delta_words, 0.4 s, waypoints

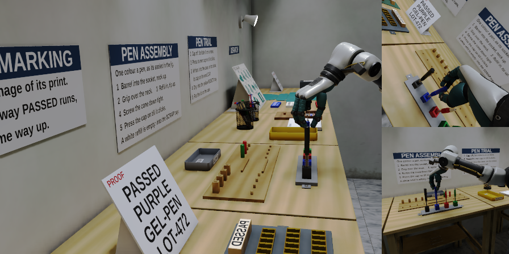R 333 237 1144, -9 100 3, -98 -9 -15, 14, tips 15 32 124, 24 61 125, 6 62 125, -10 41 60, -22 40 54. Base. Camera 394, -1 20 98, 100 5 0

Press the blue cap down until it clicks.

R left 2 up 14t500500500i500500500m500500500r500500503l501498504
